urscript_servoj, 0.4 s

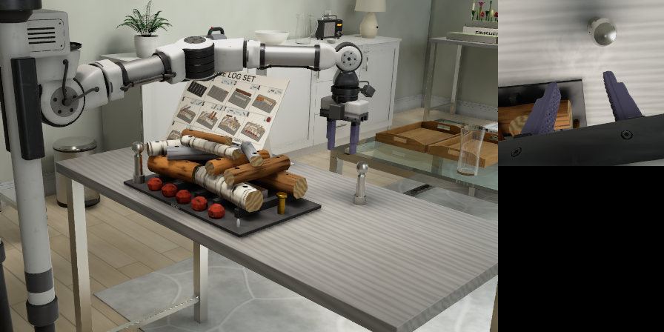R joints -3 100 98 49 78 90 -53, 877 -248 153, 1 -1 -100, 14 -99 1, 52. Torso joints 593. Base. Camera -304 -1169 565, 65 70 -30, 73 -68 2
servoj([-0.0533, 1.7370, 1.7154, 0.8524, 1.3531, 1.5634, -0.9256])
rq_move(135)
set_torso([0.593])
set_base([0.000, 0.000, 0.0000])

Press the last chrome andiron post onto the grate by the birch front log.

servoj([-0.0432, 1.7315, 1.7182, 0.8345, 1.3551, 1.5636, -0.9174])
set_base([0.011, -0.009, 0.0001])
